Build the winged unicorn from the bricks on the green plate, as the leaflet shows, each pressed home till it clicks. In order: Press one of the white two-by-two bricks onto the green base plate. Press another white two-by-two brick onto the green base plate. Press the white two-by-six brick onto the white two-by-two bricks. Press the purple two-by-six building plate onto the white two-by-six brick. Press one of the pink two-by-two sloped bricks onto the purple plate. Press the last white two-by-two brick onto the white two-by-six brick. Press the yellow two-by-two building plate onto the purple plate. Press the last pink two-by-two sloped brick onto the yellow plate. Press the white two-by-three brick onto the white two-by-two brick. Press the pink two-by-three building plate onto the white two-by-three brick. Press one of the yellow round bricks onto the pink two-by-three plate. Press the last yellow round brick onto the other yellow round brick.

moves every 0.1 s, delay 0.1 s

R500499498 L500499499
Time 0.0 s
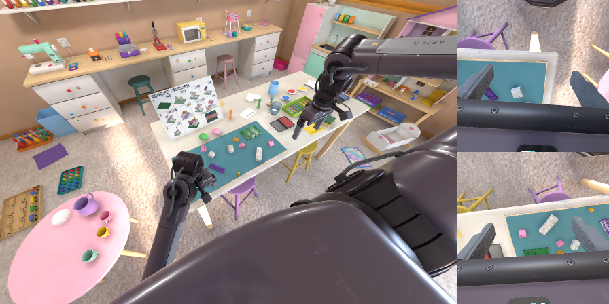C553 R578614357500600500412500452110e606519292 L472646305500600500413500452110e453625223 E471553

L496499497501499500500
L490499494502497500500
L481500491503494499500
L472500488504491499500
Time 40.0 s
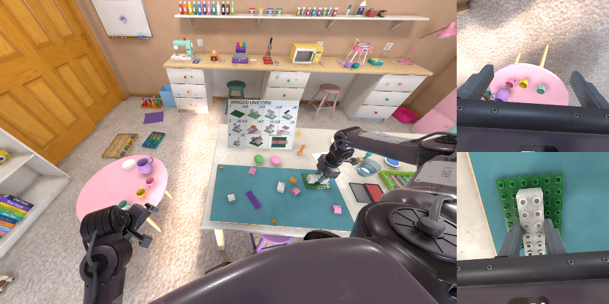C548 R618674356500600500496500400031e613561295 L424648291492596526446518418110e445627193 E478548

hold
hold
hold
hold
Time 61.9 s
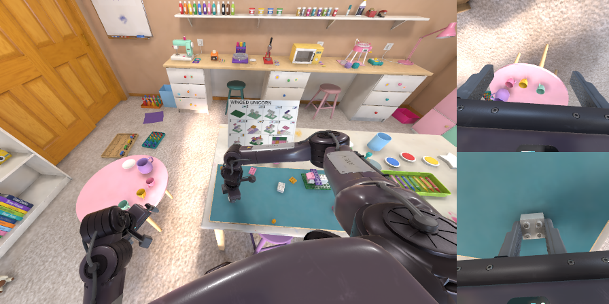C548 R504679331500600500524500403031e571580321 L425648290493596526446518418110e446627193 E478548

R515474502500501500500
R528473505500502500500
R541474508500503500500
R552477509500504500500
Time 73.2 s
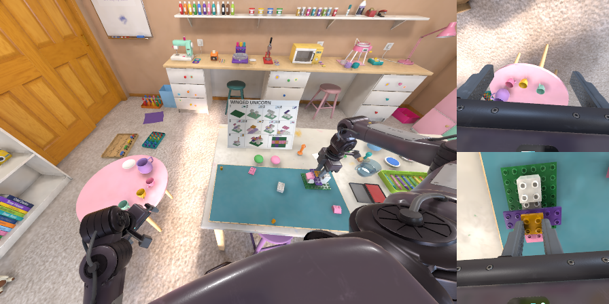C548 R614662357500600499496499400025e615559291 L424648291492596526446518418110e445627193 E478548

R499506499
R499504499
R499503499
R499502498
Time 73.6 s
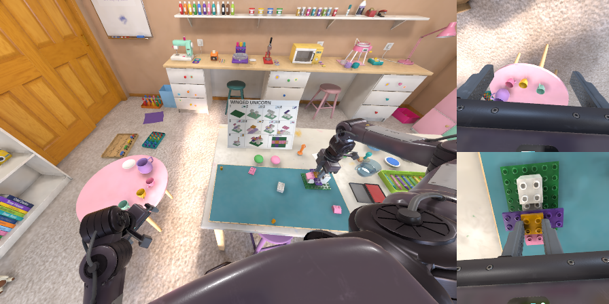C548 R613665357500600500497500400025e615560291 L424648291492596526446518418110e445627193 E478548

R499502498
R499502499
R499501499
R499501499
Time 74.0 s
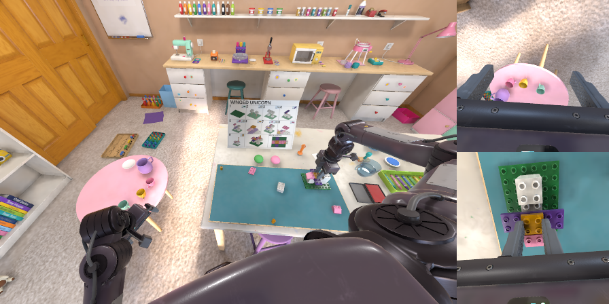C548 R613666357500600500497500400025e615561292 L424648291492596526446518418110e445627193 E478548

hold
hold
R499504499
R499509499
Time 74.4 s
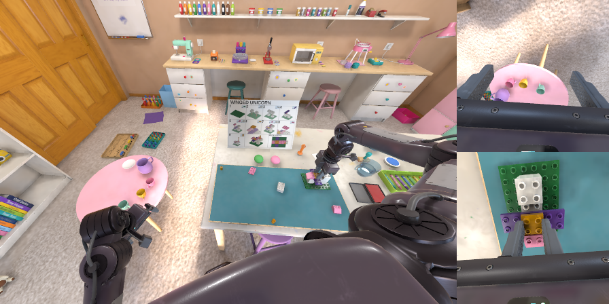C548 R613667357500600500497500400025e615561292 L424648291493596526446518418110e445627193 E478548

R499512499
R500514499
hold
hold
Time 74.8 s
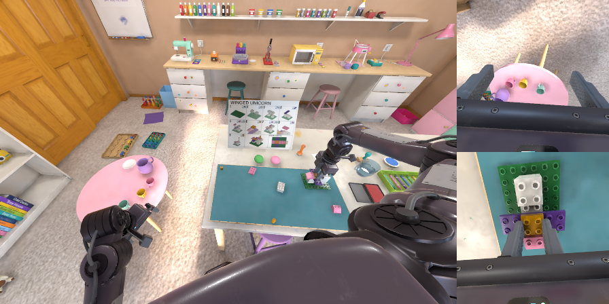C548 R614668358500600501497501400025e615562294 L425648291493596527446519418110e446627195 E478548

R500510499
R500507499
R499503499
R499500499
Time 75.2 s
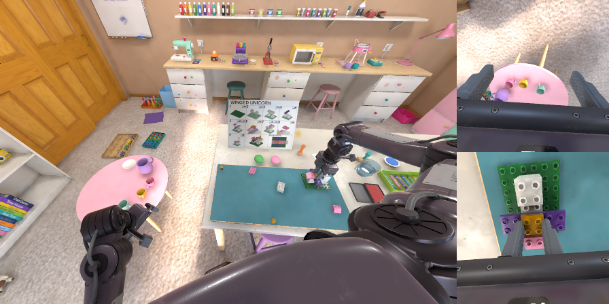C548 R614668358500600500497501400025e615562293 L424648291493596526446518418110e445627194 E478548

hold
hold
hold
R499500498500500500510
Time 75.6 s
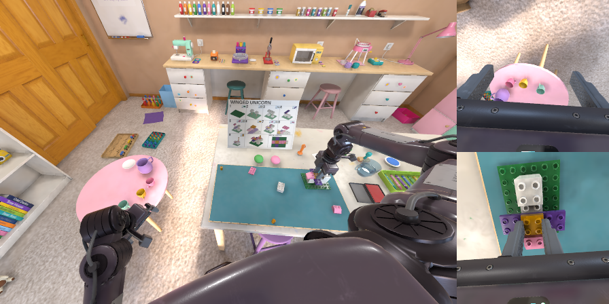C548 R613668357500600500497500400025e614561292 L424648291492596526446518418110e445627193 E478548

hold
hold
hold
hold
hold
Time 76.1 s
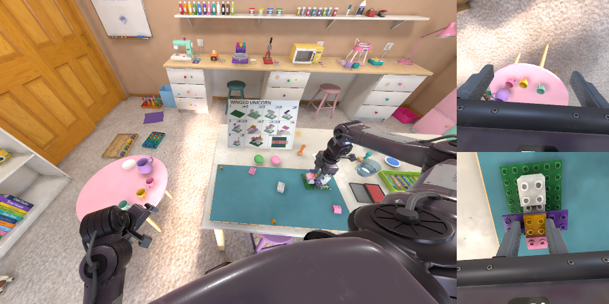C548 R613668357500600500497500400035e614561292 L424648291492596526446518418110e445627193 E478548

R500496498
R500490497500499500500
R501485494500494500509
R504483488500485500500
